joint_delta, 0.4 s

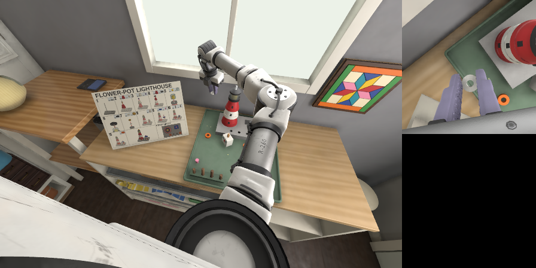R joints 15 97 -93 66 -97 85 71, 905 181 220, 26 -9 -96, -32 -95 0, 19. Torso joints 670. Base. Camera 242 24 696, 60 20 -78, 32 -95 0

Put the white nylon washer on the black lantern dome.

R604558564584561532327481
